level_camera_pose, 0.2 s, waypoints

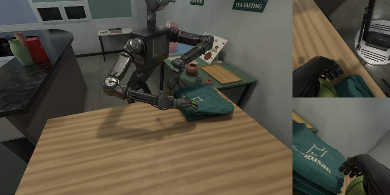R 253 588 607, 48 87 12, 84 -50 21, 61, tips 15 9 124, 21 85 125, 4 85 125, -13 85 121, -28 87 109. L 209 589 817, 49 86 12, 84 -50 21, 60, tips 15 -9 124, 21 -85 125, 4 -85 125, -12 -85 122, -28 -87 109. Base. Camera 1488, -2 63 78, 100 3 0
R563647402548587512584450521061t500500500i500500500m500500500r500500500l500500500 L552647454549586512584450521060t500500500i500500500m500500500r500500500l500500500 B500500500

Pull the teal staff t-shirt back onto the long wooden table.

R560646401544589511587455522060m500501500 L549646454544589511586454522060m500501500
